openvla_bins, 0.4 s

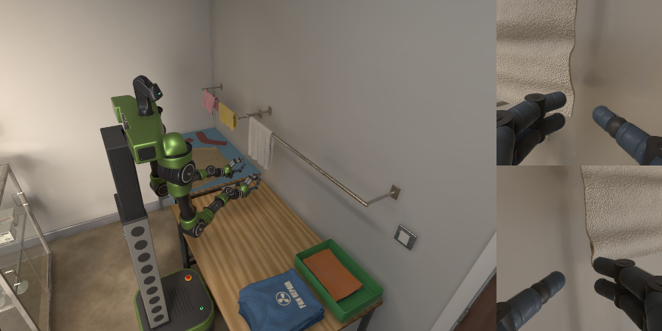R 61 83 1866, 73 -62 27, -33 -68 -66, 27, tips 0 -22 145, 12 22 146, -12 22 146. L -39 -17 2018, 88 -48 5, 33 68 66, 25, tips 0 21 145, 12 -21 146, -12 -20 146. Base. Camera 1349, 3 -84 -54

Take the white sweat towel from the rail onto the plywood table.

130 118 134 133 133 120 51 128 126 130 128 130 129 128 130 129 130 118 134 132 132 122 53 128 130 128 128 126 129 128 126 128 128 128 128
